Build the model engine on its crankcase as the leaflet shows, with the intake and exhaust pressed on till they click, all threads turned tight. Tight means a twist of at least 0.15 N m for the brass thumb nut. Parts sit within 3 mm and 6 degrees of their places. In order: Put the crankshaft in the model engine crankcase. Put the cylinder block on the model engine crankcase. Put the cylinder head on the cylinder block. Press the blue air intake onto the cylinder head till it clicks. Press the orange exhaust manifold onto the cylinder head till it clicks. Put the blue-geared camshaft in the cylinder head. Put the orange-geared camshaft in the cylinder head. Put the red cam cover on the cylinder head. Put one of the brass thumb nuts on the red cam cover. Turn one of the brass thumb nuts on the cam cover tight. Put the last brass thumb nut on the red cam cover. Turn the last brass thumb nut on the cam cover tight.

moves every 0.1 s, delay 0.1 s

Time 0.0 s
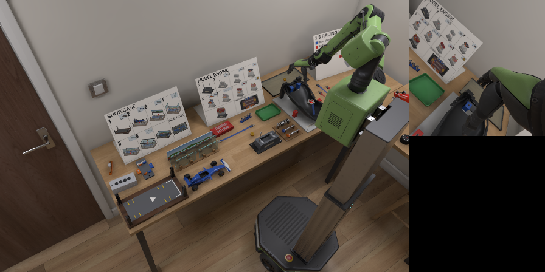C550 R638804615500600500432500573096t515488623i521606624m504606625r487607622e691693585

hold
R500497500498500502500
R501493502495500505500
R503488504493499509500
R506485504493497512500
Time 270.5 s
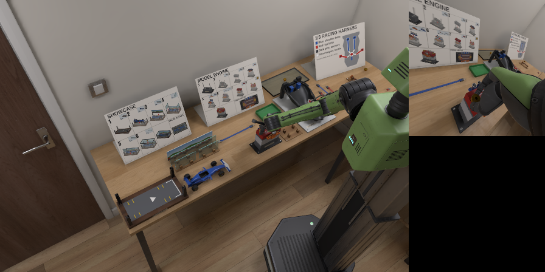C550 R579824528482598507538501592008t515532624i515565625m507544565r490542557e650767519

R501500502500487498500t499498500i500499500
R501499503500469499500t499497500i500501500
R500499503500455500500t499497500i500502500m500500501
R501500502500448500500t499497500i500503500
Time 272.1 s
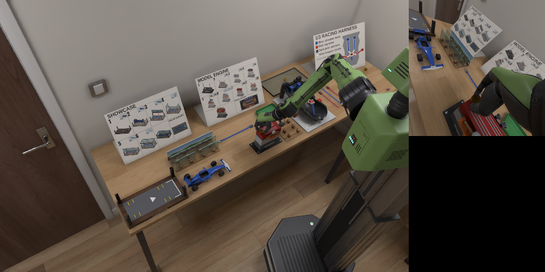C550 R579825529496600495415499552008t514530624i517562624m506543571r490541563e654730546

R503499500493552508500t504522492i502480492m500500497r500500497
R502500499498552504500t504520494i503482494m500500497
R501499499500552500500t504518495i502485495m500500497r500501497
R500499499500553499500t503513497i502489497m500500497r500501497
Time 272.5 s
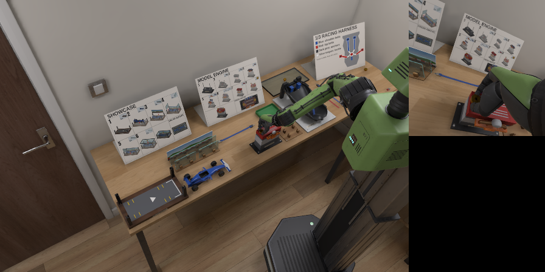C550 R579825529481598495476500597008t514530624i515563625m506543567r490541560e660749534

R500499498500550499500t503512497m500500497
R500499498501537500500t502510497i501491497r500501498
R500499500501522501500t502507498i501492498m500501498
R501499500501510501500t502504499i501492498r500501499
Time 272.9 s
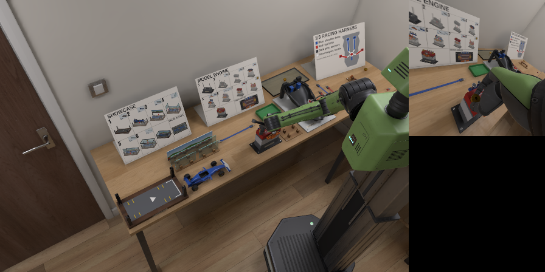C550 R579825528482598507539501592008t515531624i515565625m506543564r490542557e650767519

Rm500501499
Rt501502500i500494499m500500501r500500501
Ri500495499m500500502r500500502
R500500500500498499500t500502499i500497499
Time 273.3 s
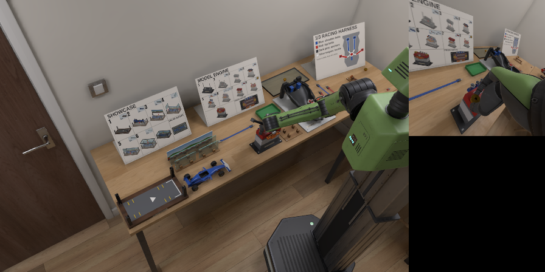C550 R579824528482598509544500590010t515529624i515564625m506544564r490543557e648768517

R500500500500493499500t500501500i500499500m500501500r500500499
R500500501499484499500t501500500i500501500m500500499
R500500502500469499500t500498500i500502500
R500500502500455500500t500497500i500503500m500500499
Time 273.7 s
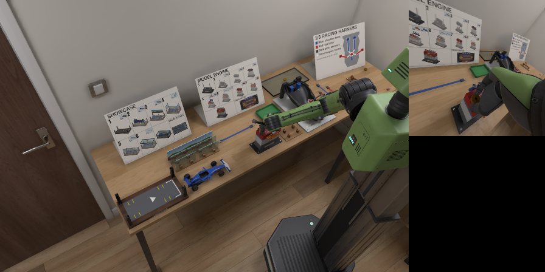C550 R579824529482598505526500596012t515529624i515566626m506545564r490543556e650767519

R501500502500448501500
R500500501500447500500
R499500499501447497500t500499500
R497500498504448494500m500499501r500500501
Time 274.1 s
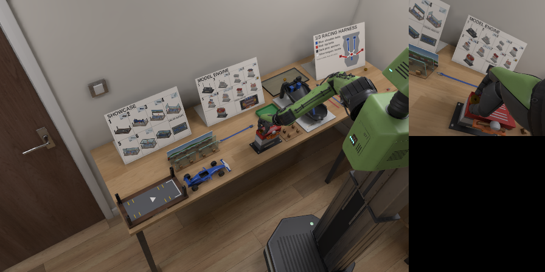C550 R579825529484598492452499588016t515526624i515568626m506545563r490543556e660748535

R497500498508449492500m500499505r500499505
R498499498512452492500t500504500i500495500m500499511r500498510
R499499498511465494500t500509498i501491498m500500509r500498508
R500500498507481497500t500503500i500496500m500500506
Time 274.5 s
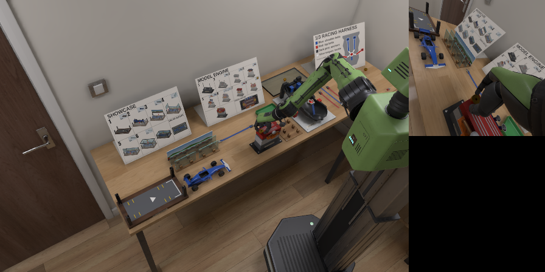C550 R579825528500600500406500534013t515527624i515566626m507543571r490541563e653729546

R500500499501497500500t500509498i501491498m500500501
R500500501495512502500t501515496i503485495m500500497r500500497
R501500502490529505500t501516495i503483494
R502500502487543507500t501514496i502486496m500500497
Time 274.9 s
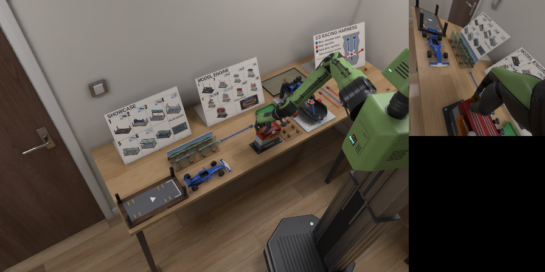C550 R579825529499600499407500537009t515529624i516563625m507543572r490540564e653729546

R502499501490550508500t502513497i501488497m500500497r500500497
R502499500494551507500t503512497i501489497m500500497
R502500499498552504500t503510497i501491497m500500497r500500497
R501500499500552501500t502507498i500493498m500500497r500501497
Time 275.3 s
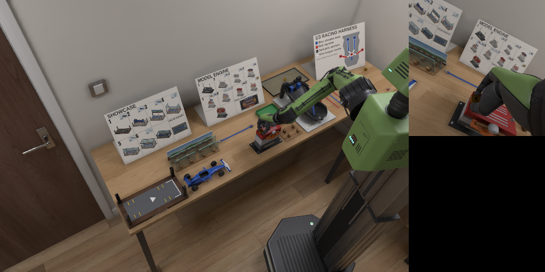C550 R579825529483598492457500590009t515530624i516563625m507544568r490540560e660743539

R500499499500553499500t501505499i500495499m500500497
R500499498500550499500t501504499i500496499m500501498r500501499
R500499498501537500500t501504499m500501500r500501501
R501499500501521501500t501502500i500496499m500500501r500500501
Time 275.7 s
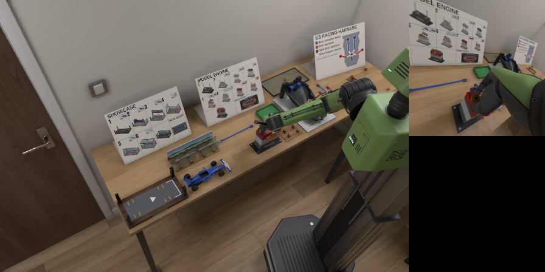C550 R579825528482598505531501595009t515531624i515565626m507544565r490541558e652765521

R501500501500503500500t500499500i500498499
R501500502500487498500t500499500i500499500m500499500r500499499
R501499503500468498500t500497500i500501500r500500499
R500500502500454500500t500497500i500503500
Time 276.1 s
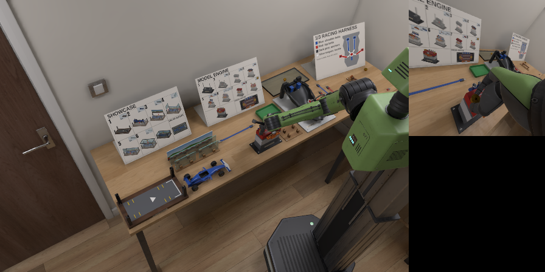C550 R579825529482598505527500596011t516529624i515566626m507544566r490541558e650767519

R500500502500448501500t499496500i500504500
R500500502500447501500
R499500500501447497500t500499500i500502500m500500502r500499503
R498500498504447494500m500500503
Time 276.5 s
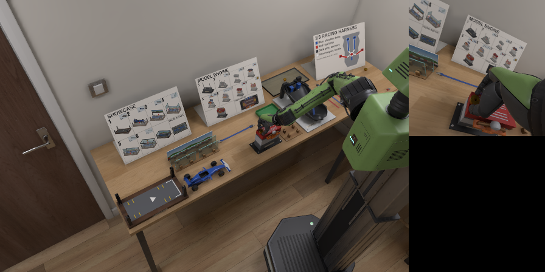C550 R579825529484598492453499588017t515525624i515569626m507543566r490541558e660748535

R497500497509448492500m500500505r500499505
R498499497512452492500t500504500i500495500m499500507r500500506
R499499498511465495500t500505500i500494500
R500500499507480497500
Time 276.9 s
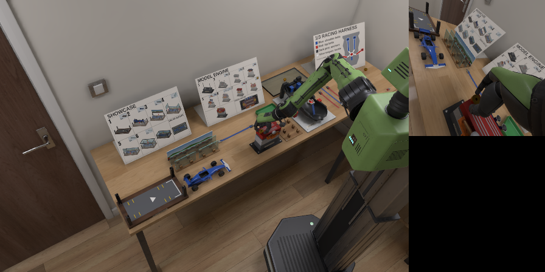C550 R579825528500600500406500534014t515527624i515568626m506543572r490540565e654730546

R501500500501497500500t500507499i501492498m500501500r501500500
R500500501495512502500t500510497i501490496m500500497r500500497
R500500502490530505500t500506498i501493497
R502500502487543507500t500508498i501492498m500500497r500500497
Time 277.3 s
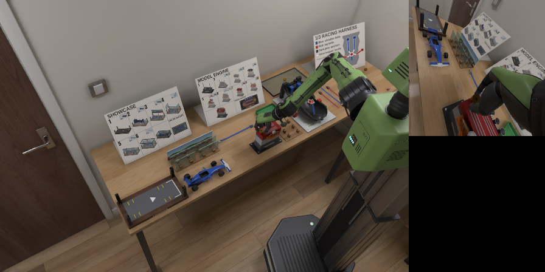C550 R579825528499600499407500537009t515529624i515563625m506543572r490540564e653729546

R503499501490550508500t502512497i502491498m500500497r500500497
R502499500494552507500t502518495i502484495m500500497
R501499499498552504500t503520494i503482494m500500497r500500497
R500499499500552501500t503518494i502483494m500500497r500501497
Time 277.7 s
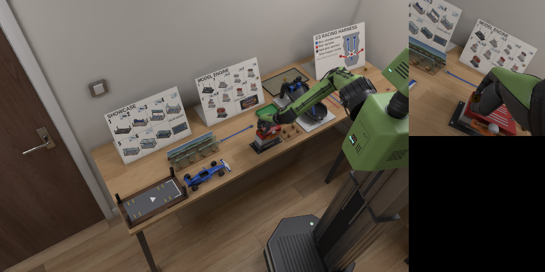C550 R579825529483598492458500591008t514530624i516563625m506543568r490540561e660743538

R500499499500552499500t503515496i502485496m500500497
R500499499500550499500t503513496i501487496m500500497r500501497
R500499499501537500500t503511497i501489497r500501498
R501499499501522501500t503508498i501491497m500501498r500501498
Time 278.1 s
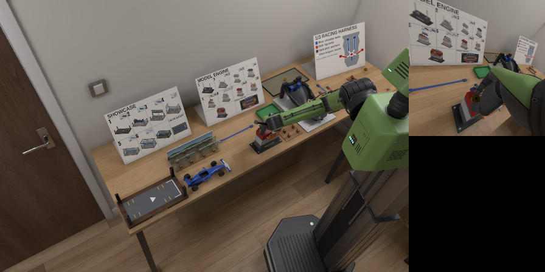C550 R579825528482598505531501595008t514531624i515564625m506544565r490542557e652765521

R501499500501510501500t503505499i501493498r500501499
Rt502504499i501494498m500501500r500501500
Rt501504499i501494499m500500501r500500501
Rt501503499i501495499m500500502r500499502
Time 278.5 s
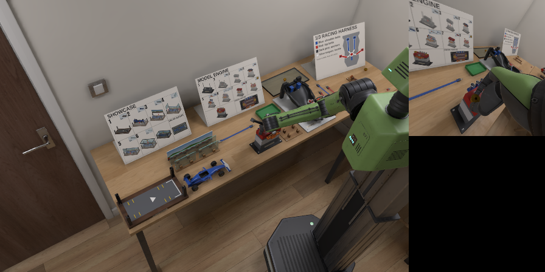C550 R579825528482598508544500590009t516530624i515564625m506545564r490543556e648769517

R500500500500498499500t500502499i500497499
R500500500500493499500t500501500i500499500m500501500r500500499
R500499501499484499500t500499500i500501500m500500499
R500499502500468499500t500498500i500502500r500501499
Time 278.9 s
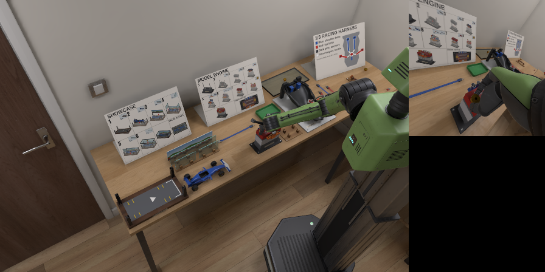C550 R579825528482598507537500593011t515529624i515565626m506545565r490542557e649768518

R500500502500454499500t500497500i500503500
R501501502500449501500
R500500501500448501500
R499500500501447497500t500499500m500500501r500500501
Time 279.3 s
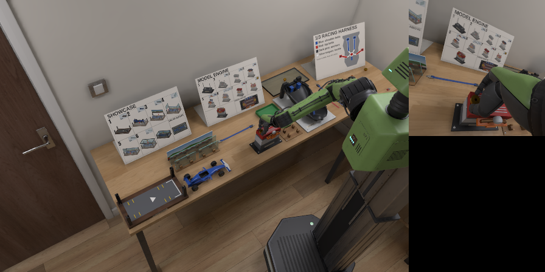C550 R579825529482598495471499596016t516526624i515568626m506544564r490543556e659754531

R498500498504447494500
R497500497508449492500m500499505r500498504
R498500497511452492500t499504500i500495500m500499510r500497509
R499499498511465495500t500505499i501494499m500500508
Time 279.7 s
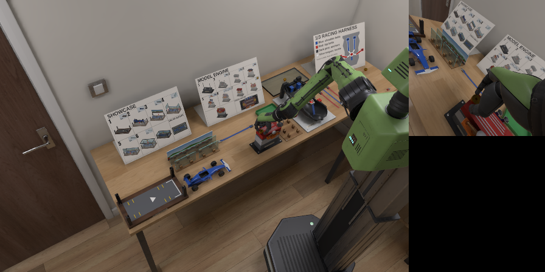C550 R579825528497600496412500548016t516526624i515569626m506544567r490542559e655732544

R500499499507481497500t501516496i502483495m500500503r500500503
R500500500501498500500t500503499i500496499m500500502r500500501
R500500501495512502500t500509498i501490498m500500499r500501498
R501500502490529504500t501516495i503483494m500500497r500500497
